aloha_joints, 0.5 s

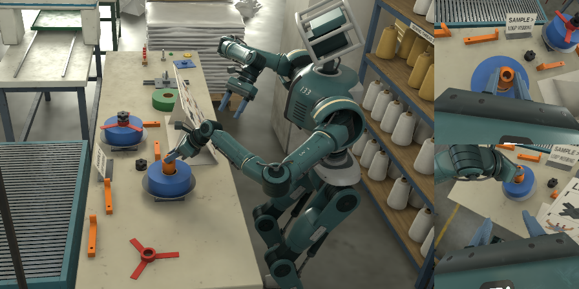R joints 98 29 -74 130 -106 83 65, 378 9 296, 48 39 -78, 61 -79 -2, 66. L joints 70 37 -73 100 -133 61 42, 598 92 163, 65 -29 -70, -39 -92 1, 29. Torso joints 401. Base. Camera 683 1531 1139, -15 -83 -54, -99 14 6
[1.227, 0.643, -1.267, 1.744, -2.319, 1.073, 0.739, 0.26, 1.704, 0.510, -1.293, 2.266, -1.856, 1.445, 1.129, 0.60, 0.401, 0.000, 0.000, 0.000]

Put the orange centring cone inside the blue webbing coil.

[1.163, 0.641, -1.314, 1.717, -2.402, 0.993, 0.777, 0.18, 1.702, 0.509, -1.295, 2.267, -1.859, 1.444, 1.130, 0.60, 0.402, 0.000, 0.000, 0.000]
